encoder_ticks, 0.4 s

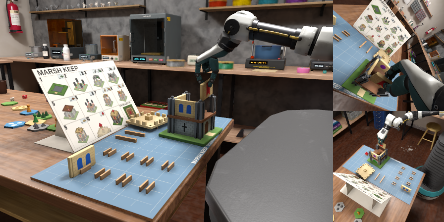R joints 12 64 96 57 -63 -1, 490 -544 213, 5 -14 -99, 99 10 3, 7, tips 15 35 124, 23 58 125, 6 57 125, -10 43 56, -22 42 51. Torso joints 347. Base. Camera 88 248 357, 57 -78 -27, -81 -59 0
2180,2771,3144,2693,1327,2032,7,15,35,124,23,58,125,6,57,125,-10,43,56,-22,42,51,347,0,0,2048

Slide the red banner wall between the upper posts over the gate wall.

2169,2767,3141,2692,1342,2032,0,16,48,120,22,52,123,6,50,122,-10,42,56,-22,42,51,347,0,0,2048
